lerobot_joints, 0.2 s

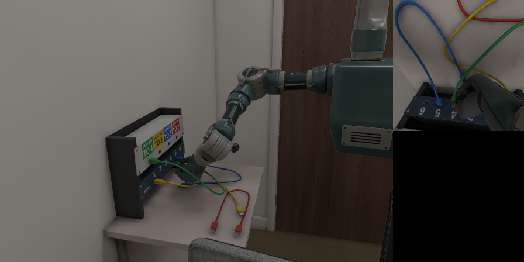R joints 88 0 -116 92 41 -85 -46, 578 76 78, 92 -38 -9, -1 20 -98, 1, tips 17 35 124, 19 57 125, 7 45 63, -10 42 56, -22 42 51. Torso joints 718. Base. Camera 36 881 503, 49 -82 -30, -87 -50 -4
{"j1.pos": 88.4, "j2.pos": -0.2, "j3.pos": -115.5, "j4.pos": 92.1, "j5.pos": 41.2, "j6.pos": -85.4, "j7.pos": -45.8, "grip.pos": 1, "thumb_x.pos": 16.8, "thumb_y.pos": 34.7, "thumb_z.pos": 124.0, "index_x.pos": 18.9, "index_y.pos": 56.6, "index_z.pos": 125.4, "middle_x.pos": 6.7, "middle_y.pos": 44.9, "middle_z.pos": 62.6, "ring_x.pos": -9.8, "ring_y.pos": 42.4, "ring_z.pos": 56.2, "little_x.pos": -22.0, "little_y.pos": 42.0, "little_z.pos": 51.0, "t1.pos": 718.4, "forward.pos": 0.0, "left.pos": 0.0, "turn_left.pos": 0.0}

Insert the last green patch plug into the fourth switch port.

{"j1.pos": 89.0, "j2.pos": -1.1, "j3.pos": -115.8, "j4.pos": 90.5, "j5.pos": 44.8, "j6.pos": -85.1, "j7.pos": -51.7, "grip.pos": 0, "thumb_x.pos": 18.5, "thumb_y.pos": 55.5, "thumb_z.pos": 116.1, "index_x.pos": 19.9, "index_y.pos": 35.6, "index_z.pos": 115.9, "middle_x.pos": 6.7, "middle_y.pos": 44.7, "middle_z.pos": 63.3, "ring_x.pos": -9.9, "ring_y.pos": 42.2, "ring_z.pos": 56.1, "little_x.pos": -21.6, "little_y.pos": 42.0, "little_z.pos": 50.9, "t1.pos": 718.4, "forward.pos": 0.2, "left.pos": 0.0, "turn_left.pos": 0.0}
